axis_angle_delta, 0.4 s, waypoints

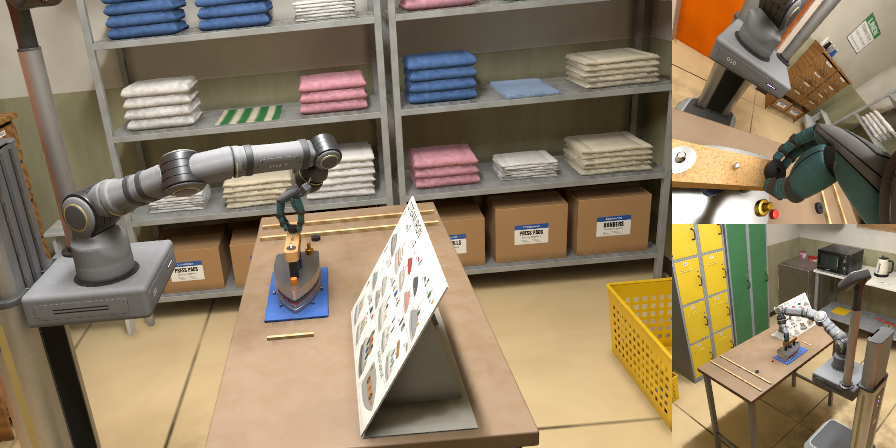R 505 54 155, 0 0 -100, -84 55 0, 21, tips 13 21 105, 20 55 106, 5 55 106. Base. Camera 641 -1437 728, -2 93 -36, 100 -1 -9

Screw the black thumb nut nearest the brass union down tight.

position: 0.1 0.0 -0.1; rotation: 0.00 0.00 -1.00 21.7; gripper: 0.4; thumb: 0.1 1.4 -0.4; index: -0.1 -0.8 -0.2; middle: 0.0 -0.7 -0.4
base: 0.0 0.0 0.0
